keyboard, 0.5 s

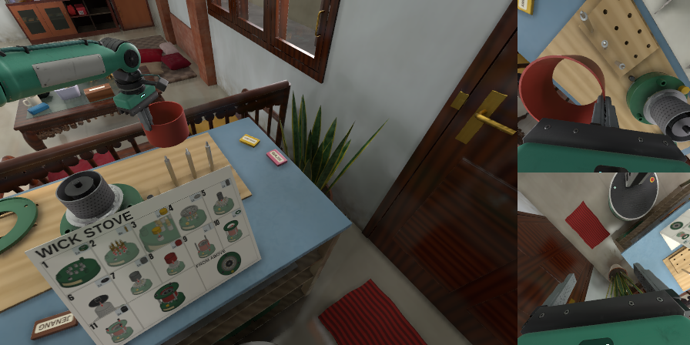R 426 135 254, 0 100 0, -100 0 0, 110. L -340 433 600, 0 100 1, -35 1 -94, 1. Base. Head 0 47. Camera 678, 0 73 68, 100 0 0

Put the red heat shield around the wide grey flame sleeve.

L> a67 r56 s78 e14 x1
